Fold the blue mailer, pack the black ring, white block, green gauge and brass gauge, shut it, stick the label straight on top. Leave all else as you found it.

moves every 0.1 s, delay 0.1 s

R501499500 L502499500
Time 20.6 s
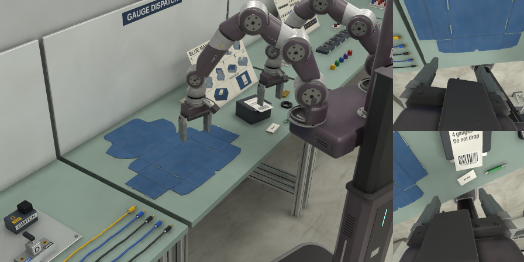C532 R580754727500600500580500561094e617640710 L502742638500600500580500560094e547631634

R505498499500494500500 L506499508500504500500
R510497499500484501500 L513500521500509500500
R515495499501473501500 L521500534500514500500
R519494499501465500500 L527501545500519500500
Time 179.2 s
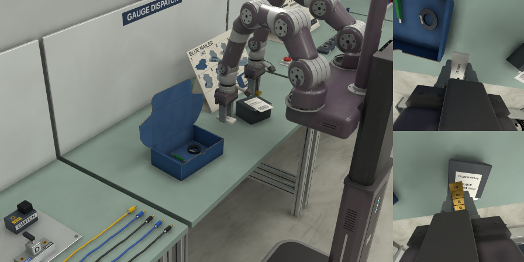C532 R566758752500600500558500582028e587635737 L532759697500600500557500582034e553641671

B500511498
B501522496
B502533493
B502544491
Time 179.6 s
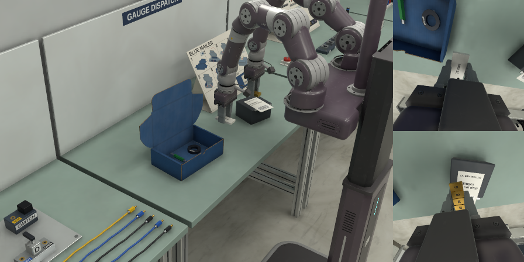C532 R563758748500600500558500581028e583635730 L529759694500600499558501581034e548641665

B503552490
R500498498 B503558488
B503562487
B504564487
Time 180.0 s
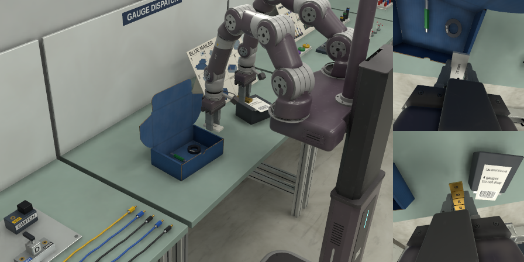C532 R551758731500600500561500579028e570635712 L515759678500600500561500579034e533641649

B504563487
B503561488
B503556489
B503549490
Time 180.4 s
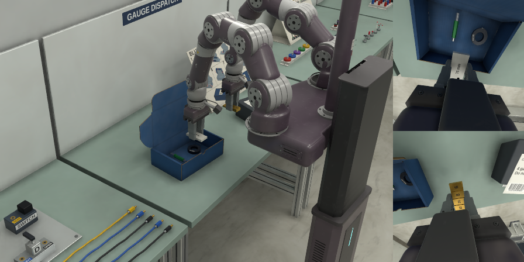C532 R538758715500600500564500577028e559635698 L501760663500600500564500577034e520641635

B502540492
R503499502499500500500 B501529494
B501518496
hold
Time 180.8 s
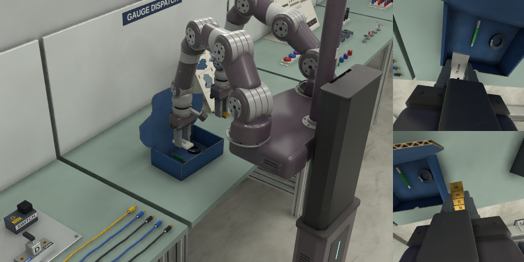C532 R528758702501600500566499575028e549635686 L489760651500600500566500575034e508641624

hold
hold
hold
hold
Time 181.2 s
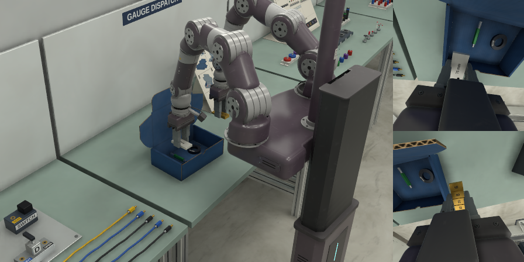C532 R528758702500600500566500575028e548635685 L489759651500600500566500575034e507641623

L499501498
L500513501
L501528504
L501544504501501500500
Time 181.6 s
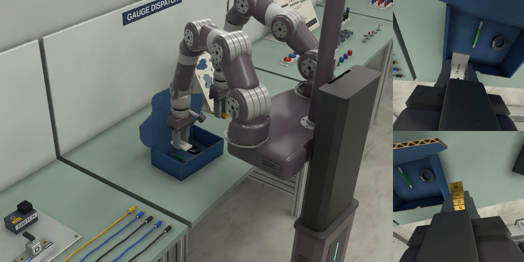C532 R528758702500600500566500575028e548635685 L489764651500600500566500575034e506647625

L501553501
L501546499
L501533498
L501521498
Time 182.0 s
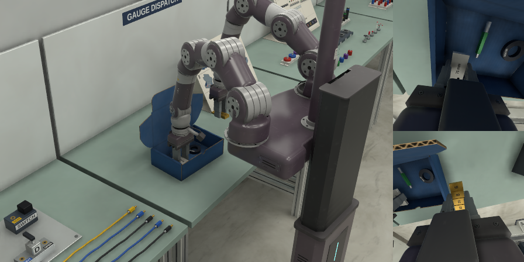C532 R528758702500600500566500575028e548635685 L489785653501600500566500575034e504665629

L501512498500501501510
L501505499
hold
hold
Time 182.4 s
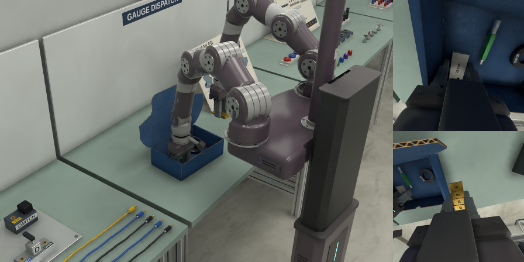C532 R528758702500600500566500575028e548635685 L489790652500600500567500574044e504668629

hold
hold
R492499488 L500484499
R482501476 L500468500
R475501465 L500455499
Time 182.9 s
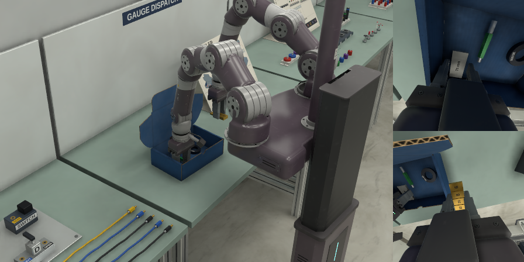C532 R525758699500600500566500575028e547636683 L489785653500600500567500574044e504666629

R470502458 L497448496
R467505456 L489448489500499499500
R468510457 L479455481
R472521463 L469470472
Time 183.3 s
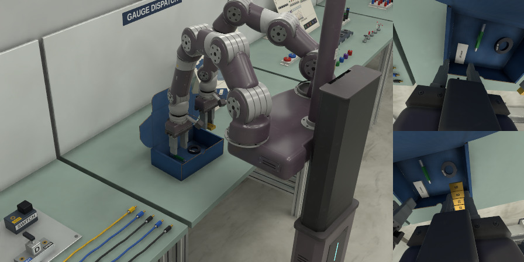C532 R512761681501600500566499575028e538638671 L486764649500600501567499575044e504646624

R478533471 L463484467
R487544483 L467492471
R495548493 L476495479
R500541498 L488497489
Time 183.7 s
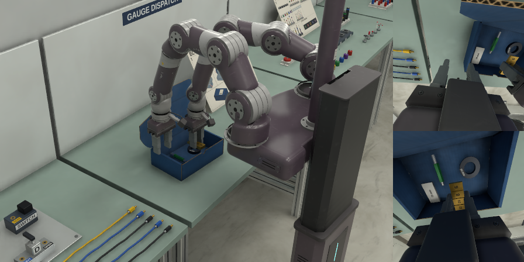C532 R504777670501600500566499575028e530652662 L471757637501600501567499575044e496639614

R502530500
R503519501
R502512500501500501510
R501505500
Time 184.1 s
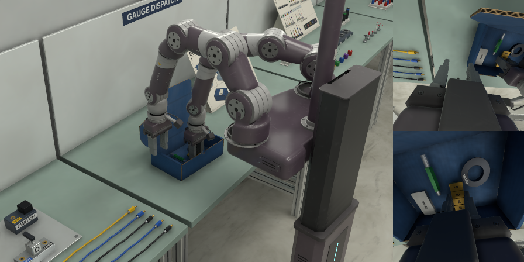C532 R504790670500600500566500575038e528667662 L469757635500600500566500575044e494639612

hold
hold
hold
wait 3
R501500500 L501499500
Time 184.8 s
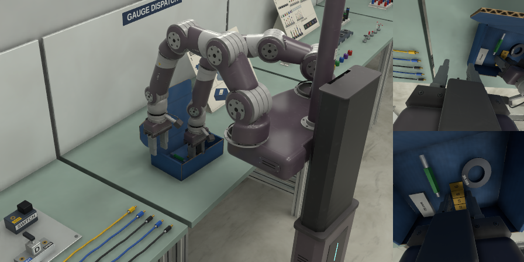C532 R504790670500600500566500575038e528667662 L469757635500600500566500575044e494639612

hold
hold
hold
R501483500 L501491500500500500506
R501466500500498500540 L501483500500501500500
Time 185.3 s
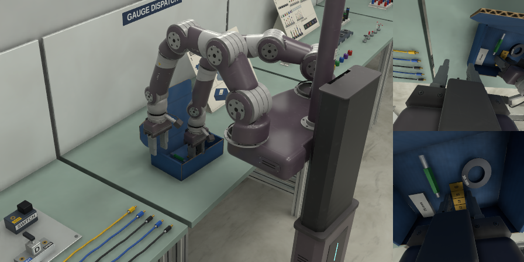C532 R504790670500600500566500575038e528665662 L469757635500600500566500575045e495638612

R501452501501490501540 L501477501501508500500
R501444502502481502536 L499474504503517499500
R500439503502475501500 L495474509504528498500
R499439505502472501500 L492476513505537498500
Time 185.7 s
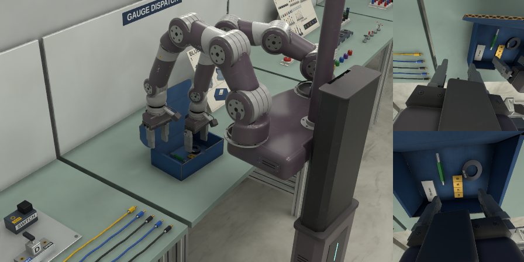C532 R504768671497600502549500587094e532643661 L468746636502600503579497561050e497631609

R498439506503472501500 L489479516507540498500
R499439506504472501500 L487481518508541499500
R499439506504472500500 L487483519508541501500
R498439507504473500500 L487483519509541502500
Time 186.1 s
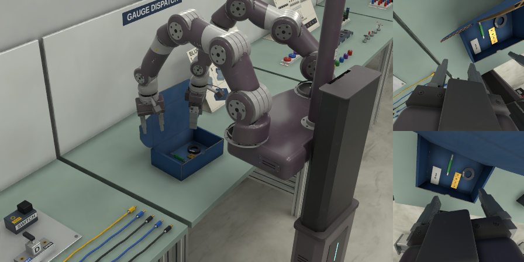C532 R503744673493600505514496599094e540627659 L464738643507599510599492511050e495630607

R494441511504473500500 L487483519510541502500
R488445517505472500500 L487483519510539503500
R477456527505472500500 L490487516508531503500
R468468536505472499500 L492491511506522502500
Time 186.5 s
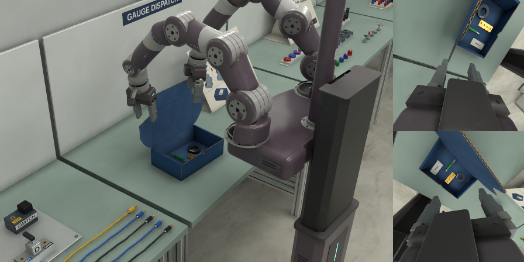C532 R498717680489599509467488594094e552612658 L457730652513598518584499446050e492632608

R462481541506473499500 L496495506504512501500
R460490542506474500500
R468494535505478500500
R478495525504484501500 L502499499
